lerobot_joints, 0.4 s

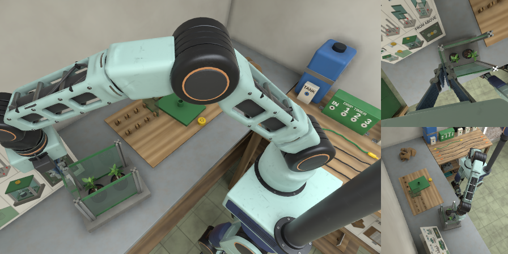R joints -52 43 -7 74 -5 59 62, 475 435 275, 17 -4 -99, -21 -98 0, 3. Torso joints 438. Base. Camera 35 426 869, 39 -48 -78, -73 -69 6
{"j1.pos": -52.2, "j2.pos": 42.7, "j3.pos": -6.6, "j4.pos": 73.7, "j5.pos": -4.8, "j6.pos": 59.1, "j7.pos": 61.9, "grip.pos": 2, "t1.pos": 438.2, "forward.pos": 0.0, "left.pos": 0.0, "turn_left.pos": 0.0}

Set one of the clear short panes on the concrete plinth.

{"j1.pos": -51.9, "j2.pos": 46.9, "j3.pos": -6.3, "j4.pos": 76.7, "j5.pos": -4.5, "j6.pos": 51.9, "j7.pos": 62.4, "grip.pos": 0, "t1.pos": 438.2, "forward.pos": -0.1, "left.pos": 0.2, "turn_left.pos": 0.0}
